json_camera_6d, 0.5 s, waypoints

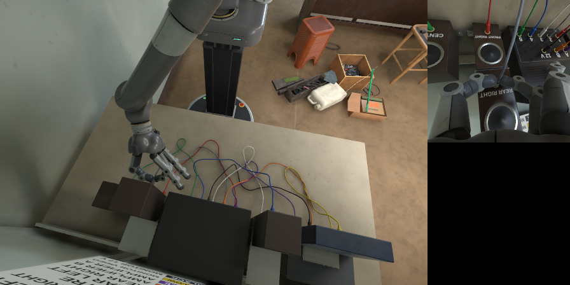R -201 129 672, 12 94 33, 98 -5 -20, 4, tips 0 -16 158, 30 107 171, 0 11 160, -30 102 174. Base. Camera 863, 0 -43 -90
{"arm": {"position": [-0.201, 0.129, 0.672], "rotation": [0.175, -0.343, 0.923, 0.977, -0.052, -0.205], "gripper": 0.004, "thumb": [0.000, -0.016, 0.158], "index": [0.030, 0.107, 0.171], "middle": [0.000, 0.011, 0.160], "ring": [-0.030, 0.102, 0.174]}, "base": [0.000, 0.000, 0.000]}

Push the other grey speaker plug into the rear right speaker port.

{"arm": {"position": [-0.203, 0.141, 0.664], "rotation": [0.176, -0.350, 0.920, 0.977, -0.054, -0.207], "gripper": 0.000, "thumb": [0.000, -0.001, 0.149], "index": [0.030, 0.108, 0.169], "middle": [0.000, -0.010, 0.146], "ring": [-0.030, 0.097, 0.176]}, "base": [0.000, 0.000, -0.001]}
